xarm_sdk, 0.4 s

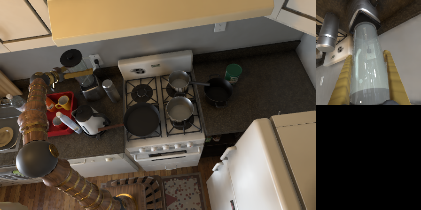R 878 133 278, 68 -40 -62, 51 86 0, 129. Camera -27 -409 1356, 46 5 -89, -9 -99 -11
arm.set_servo_cartesian([877.6, 132.6, 278.4, 179.8, 51.9, 149.2])
arm.set_gripper_position(783)

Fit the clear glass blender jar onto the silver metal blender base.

arm.set_servo_cartesian([876.8, 133.1, 261.7, 180.6, 51.8, 149.8])
arm.set_gripper_position(727)
